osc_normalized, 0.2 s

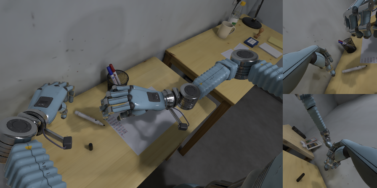R 540 222 176, 37 47 -80, 36 72 59, 40, tips 16 61 127, 25 117 127, 6 117 127, -11 118 122, -27 121 106. L 678 310 140, 9 -15 -98, -69 71 -17, 40, tips 16 -61 127, 25 -117 127, 6 -117 127, -11 -118 122, -28 -121 106. Camera 320 438 665, 36 -54 -76, -68 -71 18

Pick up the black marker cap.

[-0.020, 0.106, -0.081, -0.167, -0.112, 0.084, 0.26, 0.000, 0.000, 0.000, 0.000, 0.000, 0.000, 0.000, 0.000, 0.000, 0.000, 0.000, 0.000, 0.000, 0.000, 0.000, 0.053, -0.031, -0.124, 0.146, 0.078, -0.139, 0.26, 0.000, 0.000, 0.000, 0.000, 0.000, 0.000, 0.000, 0.000, 0.000, 0.000, 0.000, 0.000, 0.000, 0.000, 0.000]
